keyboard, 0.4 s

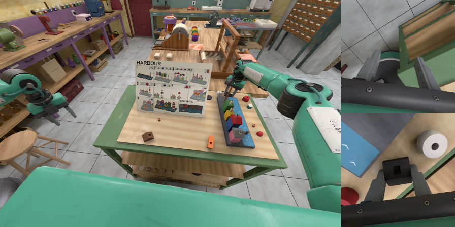R 420 533 634, -1 100 1, -71 -1 70, 41. L -503 433 334, 0 100 1, 73 -1 68, 59. Base. Camera 556, 0 76 65, 100 0 0

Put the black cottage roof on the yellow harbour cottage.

R> r4 e1 x10
